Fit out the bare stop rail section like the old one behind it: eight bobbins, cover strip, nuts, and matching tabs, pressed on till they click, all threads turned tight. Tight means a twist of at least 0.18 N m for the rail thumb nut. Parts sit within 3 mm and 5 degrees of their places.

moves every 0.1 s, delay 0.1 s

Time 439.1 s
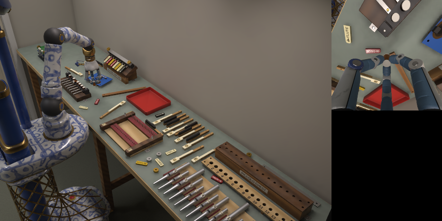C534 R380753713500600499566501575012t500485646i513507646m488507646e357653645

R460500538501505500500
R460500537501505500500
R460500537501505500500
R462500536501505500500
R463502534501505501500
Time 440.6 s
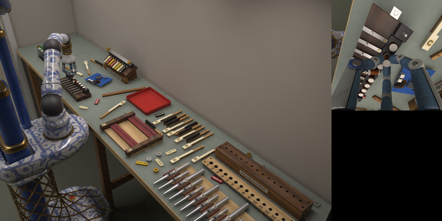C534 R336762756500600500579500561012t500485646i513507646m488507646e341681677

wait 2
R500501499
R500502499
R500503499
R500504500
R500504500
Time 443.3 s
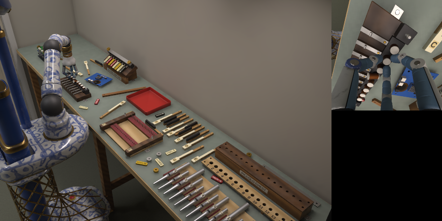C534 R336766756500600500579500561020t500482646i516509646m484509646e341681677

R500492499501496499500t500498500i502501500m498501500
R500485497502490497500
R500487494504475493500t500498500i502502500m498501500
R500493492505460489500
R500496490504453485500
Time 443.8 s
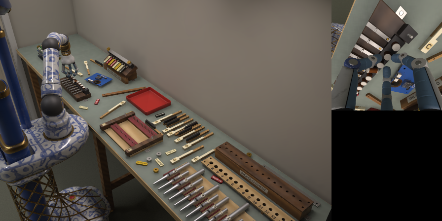C534 R336762754505600504566494575024t500480646i518510646m483510646e340677674

R500497489503451483500t500499501
R500498489501452481500
R501499489499453479500
R500499490496455477500
R500499489494455475500
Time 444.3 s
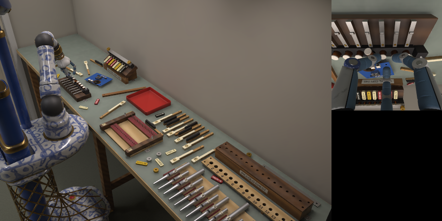C534 R337761749526594522477484596026t500478647i518511646m482510646e336667664

R500499489493457474500
R501500489491458472500
R501500490489460470500
R501501490487461469500
R500501490486464468500e484501494
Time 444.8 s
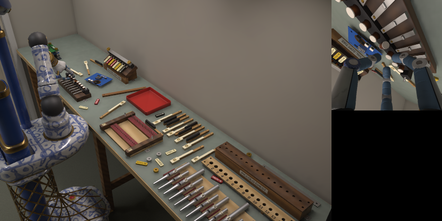C534 R338760744547580538416527546026t500478647i518511646m482510646e330663658

R501502490484465466500e482502495
R500503490483468466500
R501505490483471467500
R501508493487479474500
R501509496492488484500
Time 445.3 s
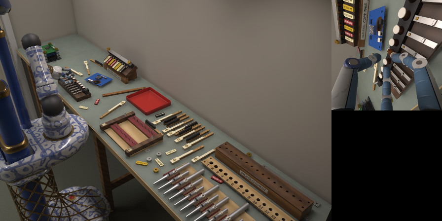C534 R338761739562560551443579477026t500478647i518511646m482510646e322665656

R501506498496495492500
R500501499
hold
hold
R504503502500500500500
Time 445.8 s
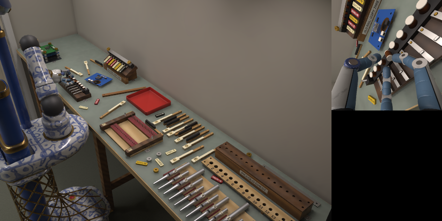C534 R338763738564554554458584466026t500478647i518511646m482510646e320667657

R508505504
R509505505
R507504505500499501500
R505504504
R504503503
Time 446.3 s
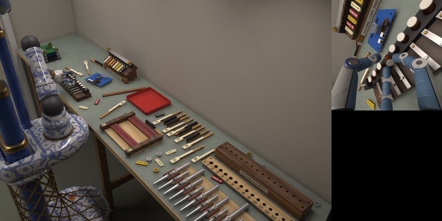C534 R342766740564555554458584465026t500478647i518511646m482510646e320668659

R502501502
hold
hold
Ri496497501m504498501
hold
Ri496497500m504498500
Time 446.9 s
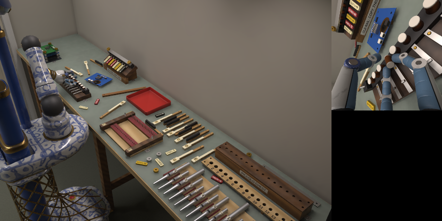C534 R343766741564555554458584465024t500478647i517510647m483510647e321668660

hold
Ri496498499m505498499
Ri494498499m507497498
Ri493498498m507497498
Ri491499498m508497497
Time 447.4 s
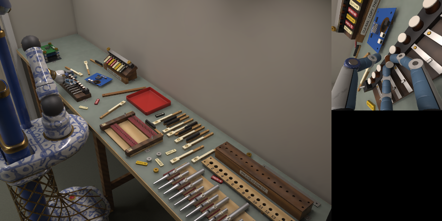C534 R343766741564555554458584465020t500478647i515507647m485508647e321668660

Ri491499496m509498496
Ri490500496
hold
hold
R500494500
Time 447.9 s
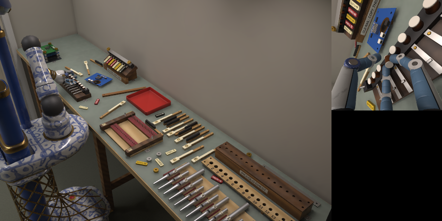C534 R343766741564555554458584465020t500478647i514508647m485507647e321668660

R500489500500501501500
R500489500502504506500
R501492500505508512500
R501494501507511517500
R501496501507513519500
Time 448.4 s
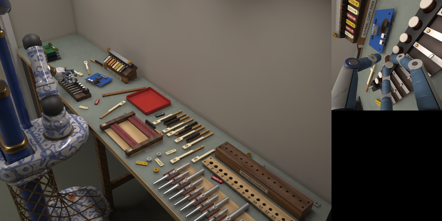C534 R343762741561560552445579474020t500478647i514508647m485507647e324665657

R502497501507515520500
R502498501507516520500
R501498501506516520500
R501498500505517520500
R502499501505518519500
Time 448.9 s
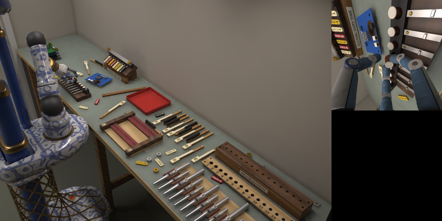C534 R343762741550574545416554504020t500478647i514508647m485507647e330662655

R502499501505518518500
R502499501504518518500
R502499501503519518500
R502499501502520518500
R502499501502520517500
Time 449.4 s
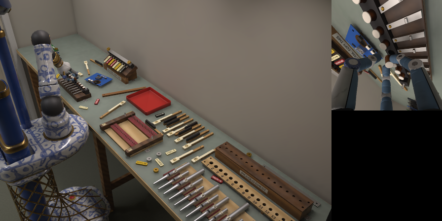C534 R344762741536586536411521540020t500478647i514508647m485507647e337660655

R502499501502520516500
R502500500501520515500
R502500501500521515500
R502500501499522515500
R502499501498522515500
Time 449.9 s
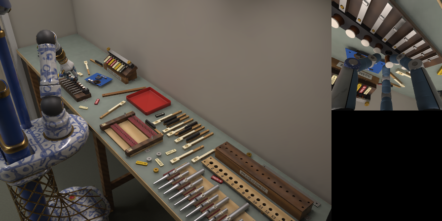C534 R344762742522594527431495572020t500478647i514508647m485507647e343660657

R502500501498522514500
R502500501497522513500
R502500501496522513500
R502501501496522512500
R502501501495523512500
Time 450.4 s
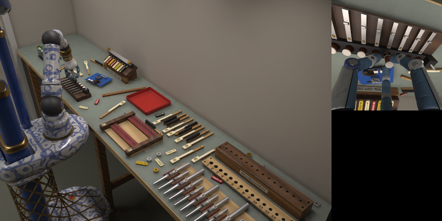C534 R344762742506599516470487595020t500478647i514508647m485507647e348662660

R502501500495520510500
R502501500496517508500
R501500501497510505500
R500500500499503502500
hold
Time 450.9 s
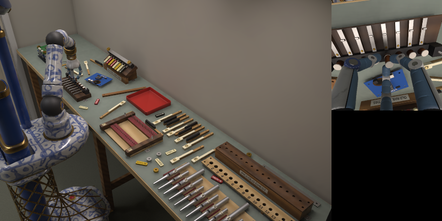C534 R345763742495600508501492600020t500478647i514508647m485507647e352665664

hold
hold
R501501500
R501502499
R500503499
R500504500
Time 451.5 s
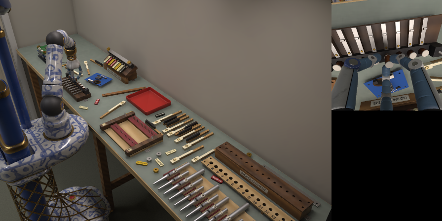C534 R345763742495599509501491600020t500478647i514508647m485507647e352665664

R500505500
R500504500
R500504500
R500504500
R500504500
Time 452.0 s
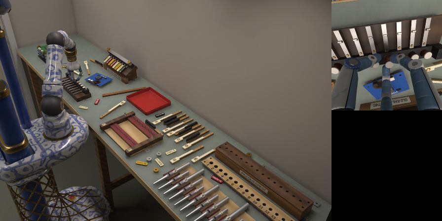C534 R345766742495599509501491600020t500478647i514508647m485507647e352666664

R500503499
R500502499
hold
hold
hold
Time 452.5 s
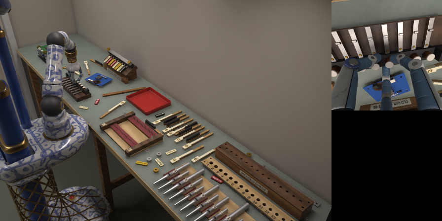C534 R345767742495599509501491600020t500478647i514508647m485507647e352666665

Ri505503500m495503500
Ri504502499m496502499
Ri504502499m496502499
Ri503502500m497502500
Ri501501500m499501500
Rm500501500
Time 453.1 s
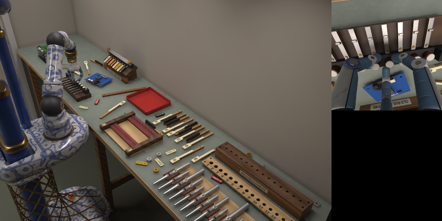C534 R345767742495599509501491600027t500478647i518510646m481509646e352666665

Rm501501500
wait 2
R500497500
R500491500e496492500
R500483500e496483500
R500477500e499478500
R501475500e501478499
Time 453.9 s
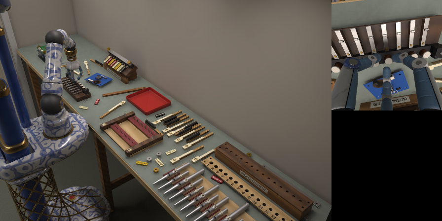C534 R345763742495599509500491600027t500478647i518511646m481511646e351663665

R501477500e500479499
R500481500e500480500
R500487499e500483503
hold
hold
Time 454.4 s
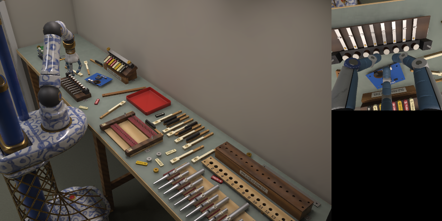C534 R345752742495599509501491600027t500478647i518511646m481511646e351651665

hold
hold
R500499500
Rt500504499i497498500m495503499
hold
Rt500504500m495503500
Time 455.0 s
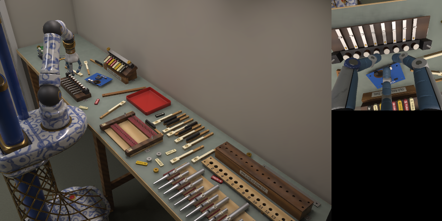C534 R345752742495599509501491600026t500479647i518510646m481511646e351651665

Rm493504501
Rm493504501
Rm493504501
Rm494504500
hold
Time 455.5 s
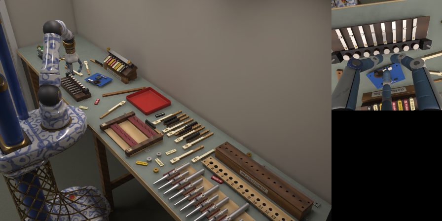C534 R345752742495599509501491600029t500483647i515509646m472516647e351651665

hold
hold
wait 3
B500499500
B500496500
B500492500
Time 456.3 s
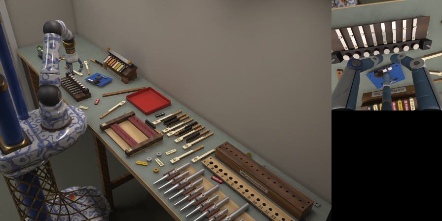C534 R345752742495599509501491600032t500483647i515509646m468519646e351651665

B500487500
B500483500
B500479500
B500475500
B501470499
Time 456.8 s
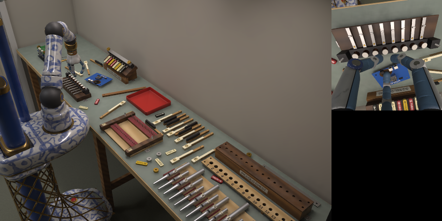C534 R349752736495599509501491600032t500483647i515509646m468519646e356651659

B501466499
B500463500
B500459500
B500456500
B501453500
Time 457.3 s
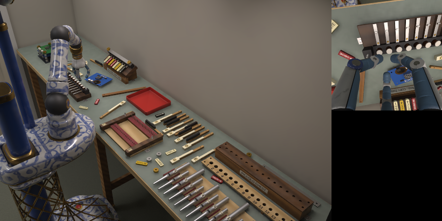C534 R361752720495599509501491600032t500483647i515509646m468519646e367651643

B501450499
B500446499
B500445500
B501441500
B501440499
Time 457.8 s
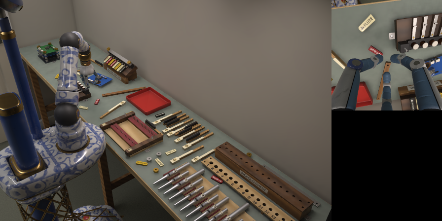C534 R378752698495599509501491600032t500483647i515509646m468519646e385651620

B500437499
B500437500
B501435500
B501433499
B500431499
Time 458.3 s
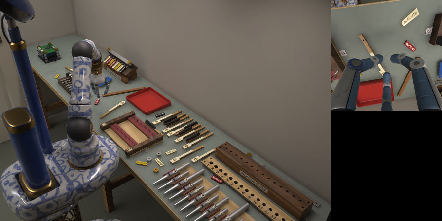C534 R399752670495599509501491600032t500483647i515509646m468519646e405651593

B500431499
B501432500
B501432500
B501433499
B500432499
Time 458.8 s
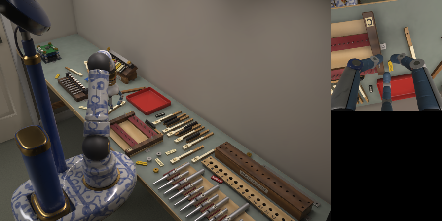C534 R423752640495599509501491600032t500483647i515509646m468519646e428651563

B500434499
B501434500
B501437500
B500437499
B500439499
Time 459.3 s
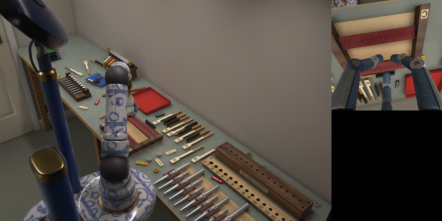C534 R445752611495599509501491600032t500483647i515509646m468519646e450651533

B501441500
B501444500
B500446499
B500449499
B501453500
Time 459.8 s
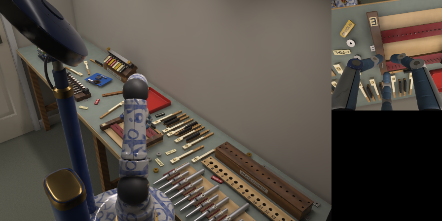C534 R464752585495599509502491600032t500483647i515509646m468519646e469651507

B501456500
B500459500
B500463500
B500467500
B500471499
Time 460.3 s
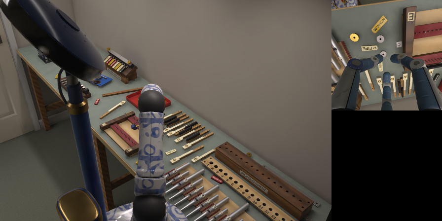C534 R478752565495599509502491600032t500483647i515509646m468519646e483651488

B500475499
B501479500
B501483500
B500488500
B500492500
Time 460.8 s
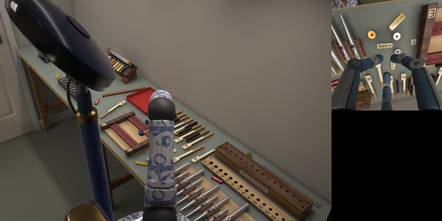C534 R486752555495599509502491600032t500483647i515509646m468519646e491651478

B500496500
hold
hold
R511500497
R525501493500499500500
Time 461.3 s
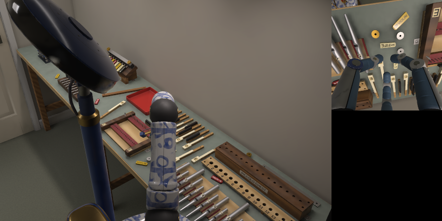C534 R487752553495599509502491600032t500483647i515509646m468519646e492651476

R538502489499499500500
R547503486499499499500
R552503485499498499500
R553503485
R552503485499499499500
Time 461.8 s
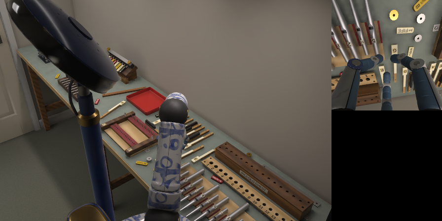C534 R508753547495600508500492600032t500483647i515509646m468519646e502649473

R553503485498498499500
R553503485
R552503486499499499500
R553503485499499498500
R553503485499499499500
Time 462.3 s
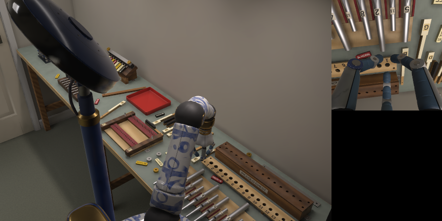C534 R537755538496600506497494600032t500483647i515509646m468519646e514650470

R553503485499498499500
R553504485
R553503485499499499500
R553503485499499499500
R552503486499499499500
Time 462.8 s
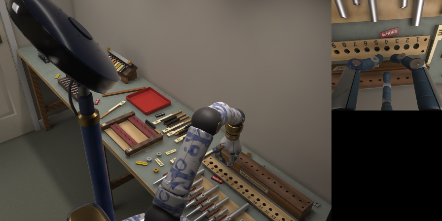C534 R567757529497600504494496600032t500483647i515509646m468519646e528656468

R552503486499498499500
R553503485499498498500
R553504485
R553504485499499499500
R553503485499498499500
